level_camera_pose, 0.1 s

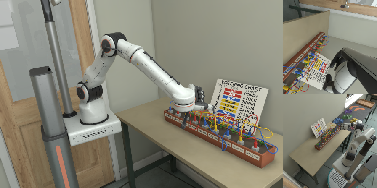R 282 468 1089, 83 42 38, -41 0 91, 16, tips 24 40 155, 24 93 157, 9 62 105, -14 57 94, -30 55 84. Base. Camera 1558, -3 33 94, 100 10 0
R570617522583542538459500591016t500500500i500500500m500500500r500500500l500500500 B500500500

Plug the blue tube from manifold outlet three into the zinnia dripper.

R565612519582542538458500591015
